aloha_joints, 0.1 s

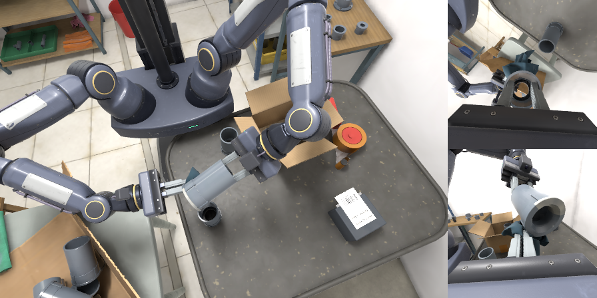R joints 38 62 58 104 27 39 69, 449 37 283, -5 99 -9, 100 5 -6, 4. L joints 31 20 33 97 19 64 -65, 457 135 335, 5 -75 -66, 83 40 -38, 32. Torso joints 489. Base. Camera 630 118 867, -40 4 -91, 22 97 -5
[0.550, 0.356, 0.579, 1.699, 0.336, 1.114, -1.128, 0.29, 0.669, 1.078, 1.006, 1.821, 0.469, 0.673, 1.207, 0.03, 0.489, 0.000, 0.000, 0.000]

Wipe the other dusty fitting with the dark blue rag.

[0.602, 0.381, 0.678, 1.684, 0.220, 1.146, -1.589, 0.47, 0.633, 1.076, 0.971, 1.740, 0.460, 0.793, 1.273, 0.00, 0.489, 0.000, 0.000, 0.000]
